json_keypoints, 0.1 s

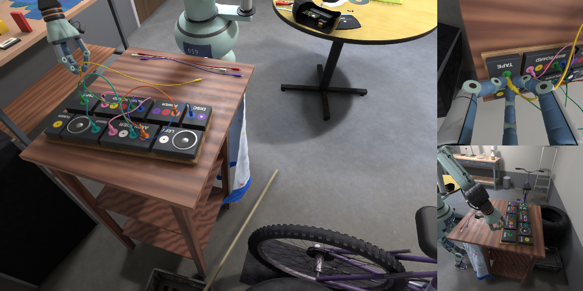R 567 -213 997, 32 29 -90, 41 82 40, 10, tips 0 -14 145, 11 6 146, -10 6 146. Base. Camera 1146 456 1478, -60 -21 -77, -27 96 -5
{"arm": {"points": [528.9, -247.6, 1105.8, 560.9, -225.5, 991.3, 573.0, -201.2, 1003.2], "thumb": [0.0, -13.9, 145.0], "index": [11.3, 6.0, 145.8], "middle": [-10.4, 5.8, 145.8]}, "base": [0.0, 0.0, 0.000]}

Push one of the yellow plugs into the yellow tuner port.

{"arm": {"points": [568.5, -256.2, 1098.2, 612.1, -223.2, 990.9, 621.5, -208.8, 1001.0], "thumb": [0.0, -12.6, 143.9], "index": [0.2, 3.9, 140.9], "middle": [0.5, 4.5, 140.8]}, "base": [-0.1, 0.0, 0.000]}
